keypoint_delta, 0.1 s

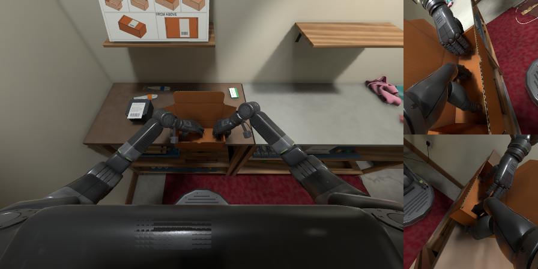R 106 627 360, 7 100 1, -100 7 0, 11, tips 14 32 124, 21 57 124, 5 58 123, -12 59 121, -28 58 109. L -51 634 364, 0 100 1, -96 1 -29, 81, tips 15 2 125, 21 -94 126, 4 -95 125, -13 -97 122, -28 -97 106. Base. Head 0 58. Camera 1410, 0 86 52, 100 0 0

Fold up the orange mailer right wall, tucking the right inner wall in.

R507498501495502499480499498t501496500i500507501m500507501r500507500l500507500 L496517497495500496504501498t500501500i499499499m500500501r500500500l500500500
